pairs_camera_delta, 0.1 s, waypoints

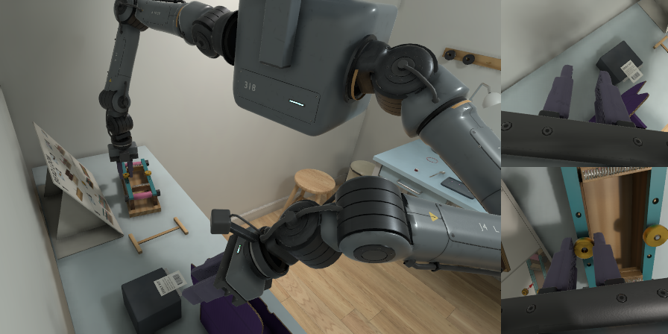R -470 26 1165, -10 85 52, 89 -15 43, 24. L -82 184 485, -76 48 44, 18 -50 85, 30. Base. Camera 765, 10 -85 -52

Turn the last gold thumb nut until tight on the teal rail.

R: position x=+1 y=+0 z=-1 rotation rx=-4.0 ry=+33.0 rz=+19.8 grip=-24 | L: position x=+0 y=+0 z=+0 | base forward=+0 left=+0 turn_left=+0.0
